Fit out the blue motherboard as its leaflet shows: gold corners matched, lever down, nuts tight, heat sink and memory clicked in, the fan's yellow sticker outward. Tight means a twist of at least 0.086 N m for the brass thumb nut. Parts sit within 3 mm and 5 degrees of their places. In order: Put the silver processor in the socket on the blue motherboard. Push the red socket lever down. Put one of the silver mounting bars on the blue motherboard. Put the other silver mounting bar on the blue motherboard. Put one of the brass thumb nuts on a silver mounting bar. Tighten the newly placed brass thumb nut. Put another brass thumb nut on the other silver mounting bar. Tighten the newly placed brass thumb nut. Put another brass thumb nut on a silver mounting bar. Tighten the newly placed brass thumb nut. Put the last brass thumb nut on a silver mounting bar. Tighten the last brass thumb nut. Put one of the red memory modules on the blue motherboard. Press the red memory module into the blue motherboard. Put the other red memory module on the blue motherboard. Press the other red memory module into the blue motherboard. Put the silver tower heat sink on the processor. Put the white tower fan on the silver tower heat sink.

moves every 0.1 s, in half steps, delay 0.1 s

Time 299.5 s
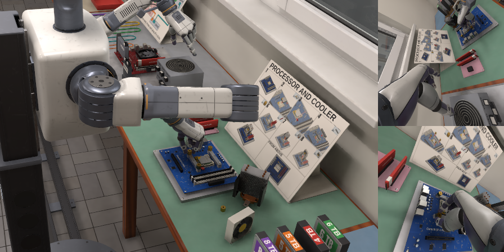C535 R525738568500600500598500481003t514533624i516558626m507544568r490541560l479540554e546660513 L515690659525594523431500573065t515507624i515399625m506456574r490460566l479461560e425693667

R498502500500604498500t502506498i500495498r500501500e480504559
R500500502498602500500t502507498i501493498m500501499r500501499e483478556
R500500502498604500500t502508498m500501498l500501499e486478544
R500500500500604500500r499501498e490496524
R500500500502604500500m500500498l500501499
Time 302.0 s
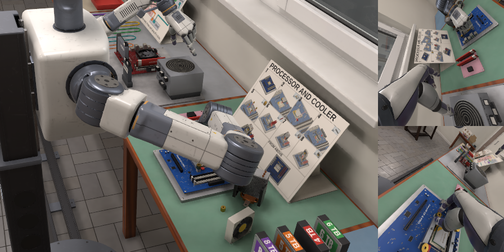C535 R524738568500600500454500589002t515534624i516559626m507544565r490542558l478541552e545669470 L515690659525594523431500573065t515507624i515399625m506456574r490460566l479461560e424693666

Rm500500502
Rt501502499i500497499m500500501l500500501
Rt500501500i500499500m500500499r500500499l500500499
Rt500499500i500502500
Rt500497500i500504500l500500499
Rt500494500i499507500m500500501r500500501l500500501
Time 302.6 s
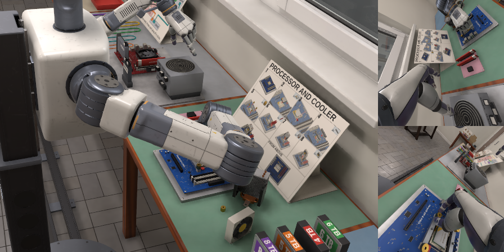C535 R524738568500600500453501589006t515532624i516561626m507544565r490542558l478541552e546668470 L515690659525594523431500573065t515507624i515399625m506456574r490460566l479461560e424692666

Rm500500502r500499504l500500503
Rt500498501i500503500m500497505r500499504l500500503
Rm500498505r500500504l501498505
R500500500500490500500r500501503l501498503
R500500500500468500500m499500502r500500502l501499503
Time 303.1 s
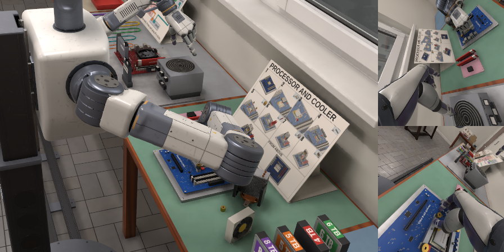C535 R524738568501600500451501587011t515528625i516566626m507542570r490541563l478539558e546668470 L515690659525594523431500573065t515507624i515399625m506456574r490460566l479461560e424693666

R500500500500442500500m499500502r500500502
R502500500498414500500m500500502
R500500500500396502500r500499501l500500501
R500500502500390502500m500501502r500499501
R500500502500388502500
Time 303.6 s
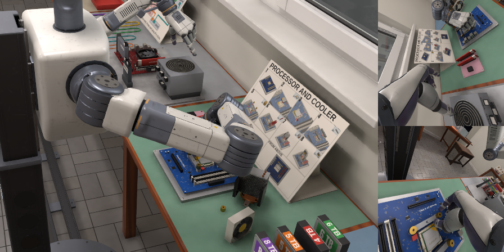C535 R524738568500600500402500520011t515528625i516566626m506542573r490540566l478539560e547671486 L515690659525594524431500573065t515507624i515399625m506456574r490460566l479461560e424692667

R500498500498388500500
R500500500498390500500m500501501
R502500500498388500500
R502500500498388500500
R502500500499390498500
